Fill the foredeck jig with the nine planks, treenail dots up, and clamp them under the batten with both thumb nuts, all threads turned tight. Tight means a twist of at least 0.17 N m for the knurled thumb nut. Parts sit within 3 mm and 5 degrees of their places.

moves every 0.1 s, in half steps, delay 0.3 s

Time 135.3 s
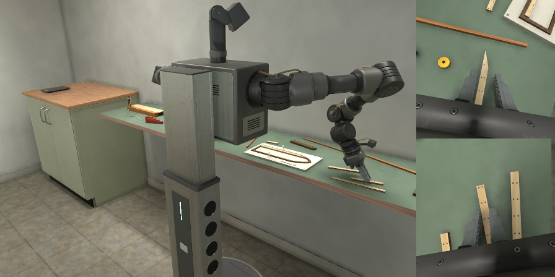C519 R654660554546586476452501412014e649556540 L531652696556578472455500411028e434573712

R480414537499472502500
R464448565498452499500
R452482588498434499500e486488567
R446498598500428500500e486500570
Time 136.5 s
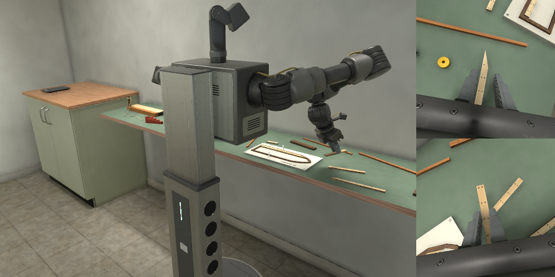C519 R629643596543586529557499418014e644546556 L531652696556577472455500411028e434573713

R418500574502426501500e511538476
R414500569502426501500
R410500564501428503500
R406500562501428503500
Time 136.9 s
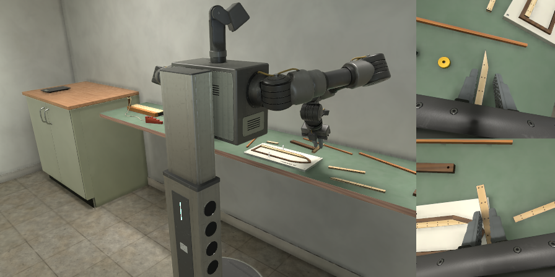C519 R615643609527586544586499449014e646553555 L531652696556578472455500411028e434573712

R404498559499426502500
R399498554500426500500
R397500550502426501500e487520541
R396502548501426503500e483520548
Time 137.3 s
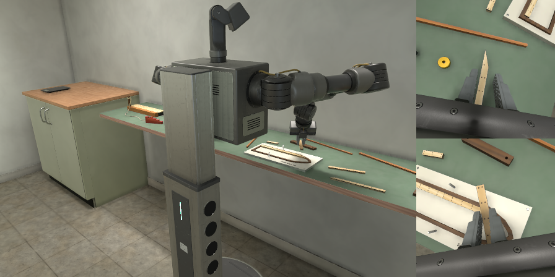C519 R595643622500586551600500501014e646560556 L531652696556578472455500411028e434573713

R401500546501428503500e479512555
R402500544499430502500e470516566
R413512537500438500500e469520565
R433532527500452500500e471532553
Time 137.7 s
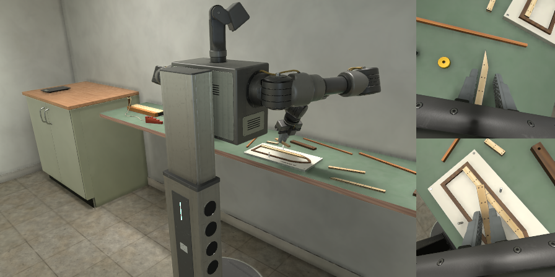C519 R575643632475586545588500548014e642564566 L531652696556578472455500411028e434573713

R459550516500470500500e480542532
R482556508502486501500e485548515
R495548502502494501500
hold
